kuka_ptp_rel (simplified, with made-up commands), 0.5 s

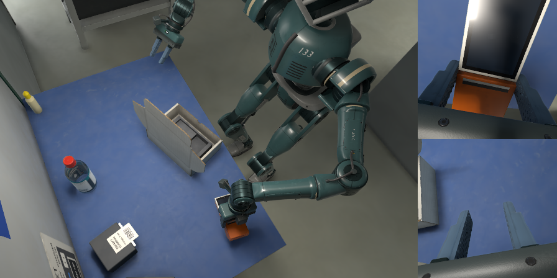R joints 45 86 -47 127 -114 53 32, 461 -327 183, 64 17 -75, 25 -97 0, 40. L joints 88 48 -99 78 -98 81 -72, 548 345 82, 6 15 -99, -97 25 -2, 67. Torso joints 381. Base. Camera 828 443 1136, -32 -34 -89, -83 55 9

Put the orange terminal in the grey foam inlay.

R: PTP_REL {A1 -0.01, A2 0.05, A3 0.00, A4 0.02, A5 0.01, A6 -0.04, A7 0.01}
L: PTP_REL {A1 4.08, A2 -2.99, A3 3.72, A4 13.61, A5 3.83, A6 8.20, A7 23.07}
L: GRIP(57.1)
